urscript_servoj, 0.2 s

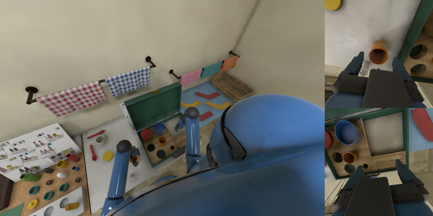R joints 30 -7 128 6 -112 -27, 396 -357 213, 17 0 -99, 0 -100 0, 94. L joints -30 -1 103 -1 -101 30, 408 43 103, 0 0 -100, 0 -100 0, 84. Torso joints 785. Base. Head -29 51. Camera 140 -37 925, 53 -31 -79, -49 -87 1
servoj([0.5164, -0.1177, 2.2407, 0.1006, -1.9469, -0.4709]) # right
rq_move(0) # right
servoj([-0.5247, -0.0237, 1.7993, -0.0151, -1.7580, 0.5224]) # left
rq_move(27) # left
set_torso([0.785])
set_base([0.000, 0.000, 0.0000])
set_head([-0.5125, 0.8877])

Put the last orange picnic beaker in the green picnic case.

servoj([-0.5232, -0.0231, 1.7892, -0.0148, -1.7482, 0.5212]) # left
